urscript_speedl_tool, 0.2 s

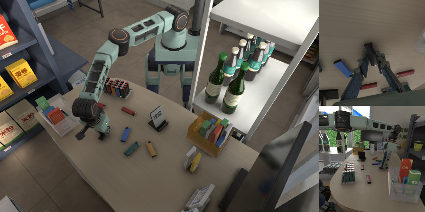R -257 835 529, -2 96 28, -95 -10 30, 22. Base. Camera 866, 0 77 63, 100 0 0

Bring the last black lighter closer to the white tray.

speedl(in_tool([0.007, 0.001, 0.021, 0.01, 0.00, 0.01]), a=5)
rq_move(193)
set_base([0.000, 0.000, 0.00])
